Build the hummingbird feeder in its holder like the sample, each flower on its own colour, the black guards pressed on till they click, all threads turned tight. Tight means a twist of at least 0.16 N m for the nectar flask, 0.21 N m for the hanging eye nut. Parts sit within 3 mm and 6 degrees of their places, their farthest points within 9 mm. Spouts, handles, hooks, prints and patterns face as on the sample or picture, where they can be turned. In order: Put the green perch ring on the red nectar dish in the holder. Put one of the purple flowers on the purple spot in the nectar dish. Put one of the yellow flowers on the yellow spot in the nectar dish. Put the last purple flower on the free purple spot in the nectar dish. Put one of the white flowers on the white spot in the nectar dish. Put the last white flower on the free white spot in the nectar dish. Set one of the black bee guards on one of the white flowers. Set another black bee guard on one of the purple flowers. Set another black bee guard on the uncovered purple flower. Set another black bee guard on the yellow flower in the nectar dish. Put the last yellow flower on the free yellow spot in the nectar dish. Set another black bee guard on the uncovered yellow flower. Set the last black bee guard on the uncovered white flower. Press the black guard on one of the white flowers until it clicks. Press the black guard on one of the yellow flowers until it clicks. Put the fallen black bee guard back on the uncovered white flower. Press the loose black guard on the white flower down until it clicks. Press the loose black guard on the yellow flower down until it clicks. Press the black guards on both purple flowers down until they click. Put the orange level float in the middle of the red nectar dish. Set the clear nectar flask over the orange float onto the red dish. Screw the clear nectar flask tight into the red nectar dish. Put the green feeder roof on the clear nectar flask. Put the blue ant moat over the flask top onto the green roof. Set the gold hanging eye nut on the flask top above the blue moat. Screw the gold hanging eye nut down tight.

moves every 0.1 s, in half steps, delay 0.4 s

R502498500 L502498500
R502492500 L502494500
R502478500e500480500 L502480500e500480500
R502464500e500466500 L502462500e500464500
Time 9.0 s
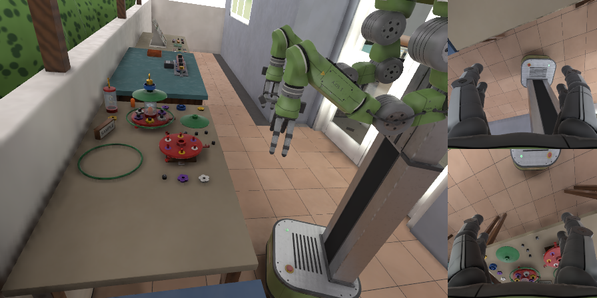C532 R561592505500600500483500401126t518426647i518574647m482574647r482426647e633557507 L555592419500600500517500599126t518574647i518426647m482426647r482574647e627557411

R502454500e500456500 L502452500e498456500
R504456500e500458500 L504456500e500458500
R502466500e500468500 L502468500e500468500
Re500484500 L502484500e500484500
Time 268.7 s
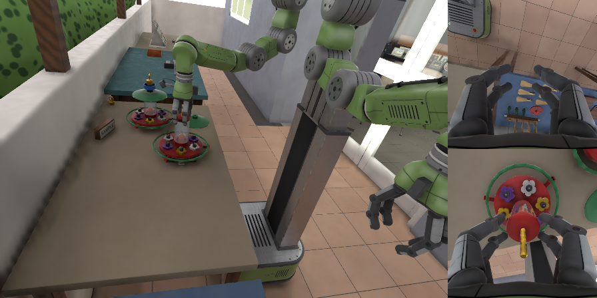C532 R473607467499600500498500600055t519464646i518535646m482536646r482464646e535551513 L588580322500600500538500407036t518526647i518474647m482474647r482526647e584539396

hold
Rt500502500i500498500m500498500r500502500
R502500502t500505500i500495500m500495500r500505500
hold
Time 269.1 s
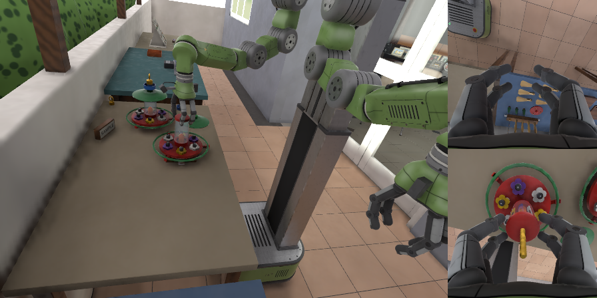C532 R473607467500600500450500587055t519464646i518535646m482536646r482464646e535550513 L588580322500600500538500407036t518526647i518474647m482474647r482526647e584539396

R502500502t500504500i500495500m500495500r500505500
Rt500501500i500498500m500498500r500502500
R502498502500506500500t500505499i500491498m500492498r500508498
R502498502500542500500t500511498i500483496m500483496r500516496
R502500502500582500500t500515496i500479494m500478494r500521494
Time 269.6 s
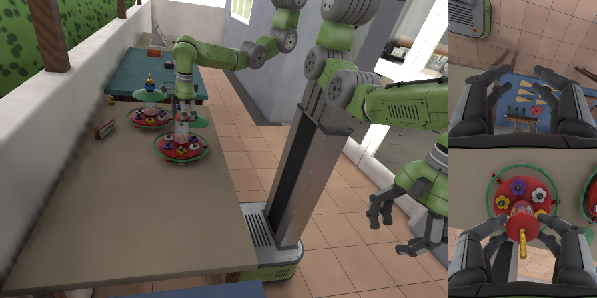C532 R473608467500600500450500587048t519468646i518532646m482532646r482468646e535550513 L588580322500600500538500407036t518526647i518474647m482474647r482526647e584539396

R502498502498602500500m500480494
R502498502498606502500m500481495r500519495e498506498
R502498502500608502500
R502498502500608500500
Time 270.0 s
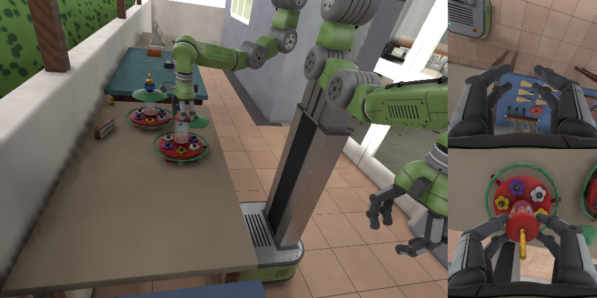C532 R473608467500600501460499592043t519471646i518529646m482530646r482471646e535550513 L588580322500600500538500407036t518526647i518474647m482474647r482526647e584539396

R502498502500608500500
R502498502500608500500
R502498502500608500500
R502498502500608500500
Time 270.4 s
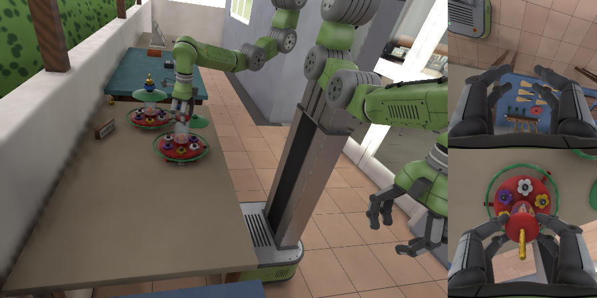C532 R473608467499600500533500595041t519471646i518529646m482528646r482472646e535552513 L588580322500600500538500407036t518526647i518474647m482474647r482526647e584539396

R502498502500608500500
R502498502500608500500
R502498502500608500500
R502498502500608500500
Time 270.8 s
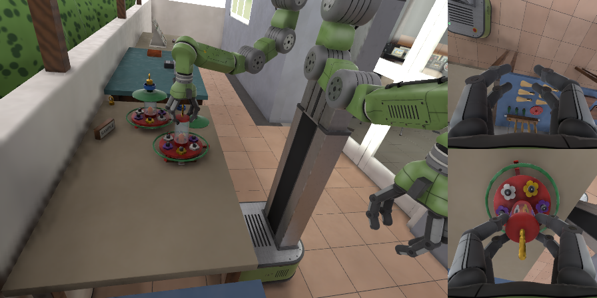C532 R473608467500600501589500546041t519471646i518529646m482528646r482472646e534555512 L588580322500600500538500407036t518526647i518474647m482474647r482526647e584539396

R502498502500608500500
R502498502500606500500
R502498502500608500500
R502498502500608500500
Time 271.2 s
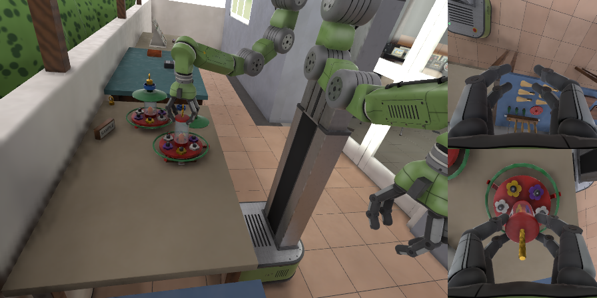C532 R473608467501600501596500471041t519471646i518529646m482528646r482472646e534557512 L588580322500600500538500407036t518526647i518474647m482474647r482526647e584539396

R502498502500608500500
R504498502500608500500
R504498502500608502500
R502498502500604500500
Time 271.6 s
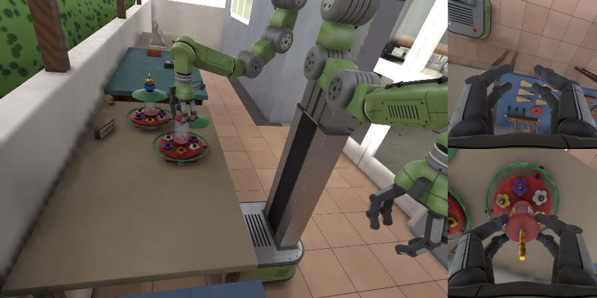C532 R473608467501600500549500413041t519471646i518528646m482528646r482472646e533559512 L588580322500600500538500407036t518526647i518474647m482474647r482526647e584539396

R502498502500590500500
R502498502500572500500
R502498502500564500500
R502498502500558500500
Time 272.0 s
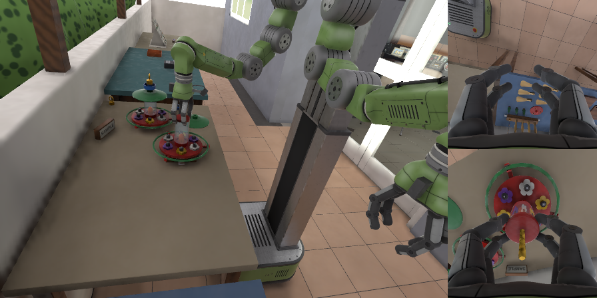C532 R473608467500600500475500403041t519471646i518528646m482528646r482472646e533562512 L588580322500600500538500407036t518526647i518474647m482474647r482526647e584539396

R502496502500538500500
hold
hold
hold
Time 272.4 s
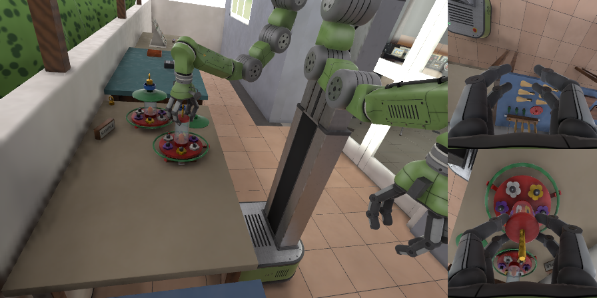C532 R473608467500600500428500431041t519471646i518528646m482528646r482472646e533563512 L588580322500600500538500407036t518526647i518474647m482474647r482526647e584539396

hold
hold
hold
hold
Rt500507499i500490498m500490498r500510498
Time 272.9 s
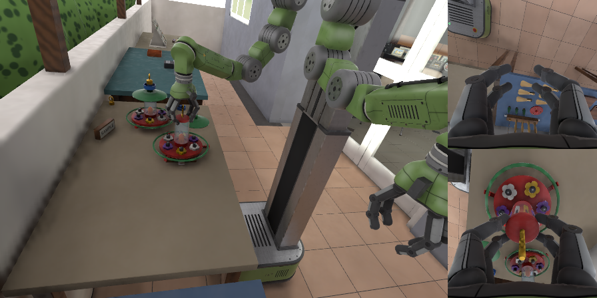C532 R473608467500600500418500443041t519471646i518528646m482528646r482472646e533563512 L588580322500600500538500407036t518526647i518474647m482474647r482526647e584539396

Rt500501500i500499500m500499500r500501500
Rt500499500i500501500m500501500r500499500
Rt500499500i500502500m500501500r500499500
R502490502t500498500i500502500m500501500r500498500
R502480502t500498500i500502500m500502500r500498500
R502470502t500496500i500504500m500505500r500495500
R502464504i500504500r500495500
R499452514t499497500r500496500
R493448529e495472508
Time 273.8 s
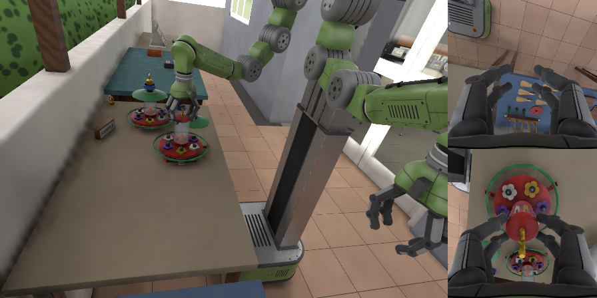C532 R473607467500600500417500444047t519468646i518531646m482531646r482469647e533563512 L588580322500600500538500407036t518526647i518474647m482474647r482526647e584539396

R481460560e499466524
R472478590e502472536
R466490607i500501500e501480542
R466496609e502486540
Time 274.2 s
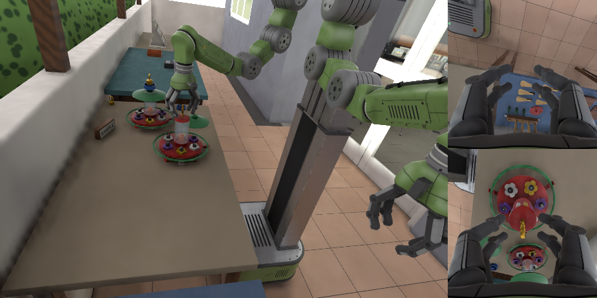C532 R472597469500600500417500444054t518465646i518535646m482536646r482464647e532559512 L588580322500600500538500407036t518526647i518474647m482474647r482526647e584539396

R474498608e506492539
R484500609e510496539
R496500610
R510500612
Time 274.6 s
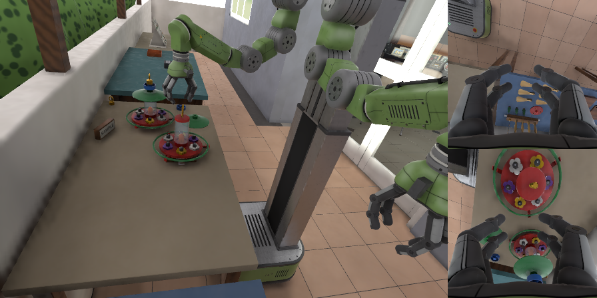C532 R466594486500600499417500444055t518464646i518535646m482536646r482464647e532555518 L589580322500600500538500407036t518526647i518474647m482474647r482526647e584539396

R524498609
R535500606
R545504603
R550510598
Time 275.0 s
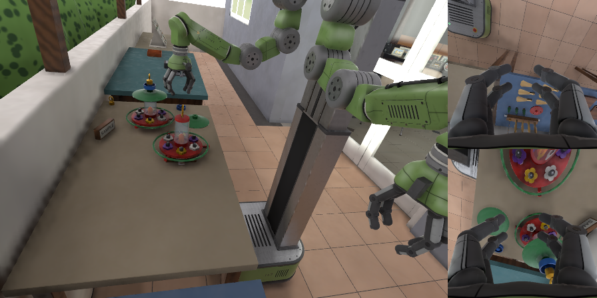C532 R463594508500600499417500444055t518464646i518536646m482536646r482464647e534554526 L588580322500600500538500407036t518526647i518474647m482474647r482526647e584539396

R550528592
R546550581
R534576560
R522592539
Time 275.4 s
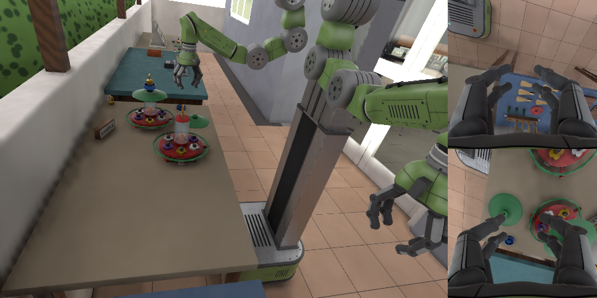C532 R471595530500600499417499444055t518464646i518536646m482536646r482464647e543555533 L589580322500600500538500407036t518526647i518474647m482474647r482526647e584539396

R510598519
R503594508
R500580502
R502564500500502502500
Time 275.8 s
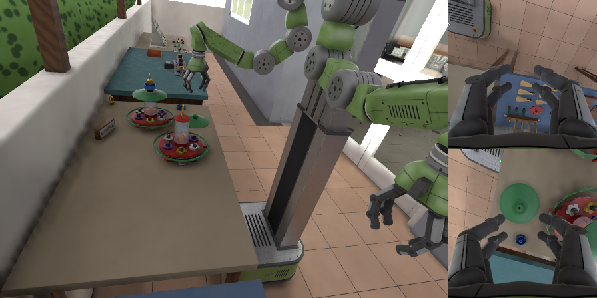C532 R479607544500600499417500444055t518464646i518536646m482536646r482464647e553560536 L589580322500600500538500407036t518526647i518474647m482474647r482526647e584539396

R502544500
R502530502
R502514502
hold
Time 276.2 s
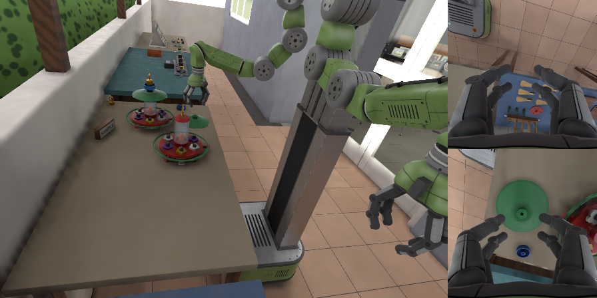C532 R480625546501600500417501444056t518464646i518536646m482536646r482464647e555567536 L588580322500600500538500407036t518526647i518474647m482474647r482526647e584539396

hold
hold
hold
R502502502
